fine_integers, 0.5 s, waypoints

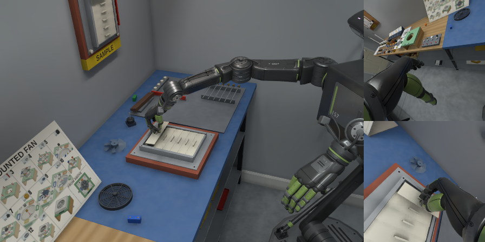R 679 -417 891, -12 1 -99, 77 -63 -10, 0, tips 15 41 124, 23 56 125, 6 55 125, -10 43 56, -22 42 51. L 441 251 1059, 0 0 -100, -100 0 0, 96, tips 15 12 123, 21 -106 124, 4 -106 125, -13 -107 122, -28 -104 102. Base. Camera 934 754 1744, -25 -79 -56, -95 32 -3
67902,-41742,89063,-27757,-13252,1559,0,1485,4094,12400,2300,5558,12504,605,5523,12464,-986,4313,5565,-2174,4160,5095,44101,25104,105931,22200,-22204,-40,9600,1506,1197,12309,2110,-10565,12424,399,-10619,12530,-1253,-10689,12155,-2813,-10438,10222,0,0,0

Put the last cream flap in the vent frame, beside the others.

68228,-41375,88126,-27691,-13333,1411,0,1606,5340,11950,2192,4951,12288,610,4960,12223,-997,4340,5543,-2134,4160,5097,44092,25109,105939,22203,-22205,-31,9600,1506,1197,12309,2109,-10565,12424,399,-10619,12530,-1253,-10688,12155,-2813,-10438,10222,2,-5,2
